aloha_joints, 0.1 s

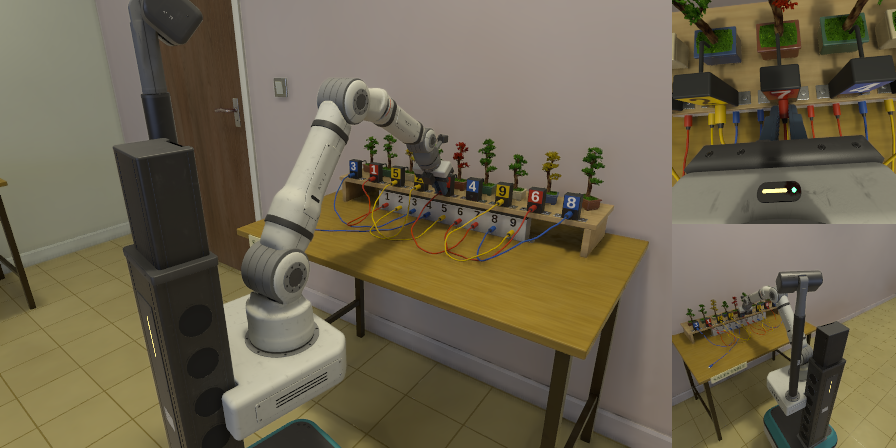R joints -11 32 87 -2 25 3, 763 134 126, 58 10 -81, 17 -98 1, 13. Torso joints 310. Base. Camera -370 -766 568, 57 74 -36, 78 -63 -4
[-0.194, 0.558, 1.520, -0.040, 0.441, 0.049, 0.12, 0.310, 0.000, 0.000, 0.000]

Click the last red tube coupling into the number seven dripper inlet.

[-0.195, 0.557, 1.523, -0.041, 0.439, 0.050, 0.24, 0.310, 0.000, 0.000, 0.000]
